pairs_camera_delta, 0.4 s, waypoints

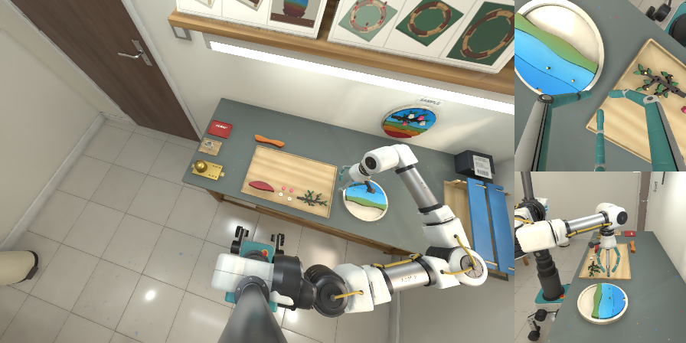R 426 64 907, 1 36 93, -97 -22 10, 39, tips 0 -26 199, 22 13 200, -22 13 199. Base. Camera 944, -1 -36 -93

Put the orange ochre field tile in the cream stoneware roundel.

position x=-117 y=-82 z=+32 rotation rx=-0.1 ry=-10.5 rz=-27.6 grip=+1 thumb thumb_x=+0 thumb_y=+0 thumb_z=+0 index index_x=+0 index_y=+0 index_z=+0 middle middle_x=+0 middle_y=+0 middle_z=+0 | base forward=+0 left=+0 turn_left=+0.0
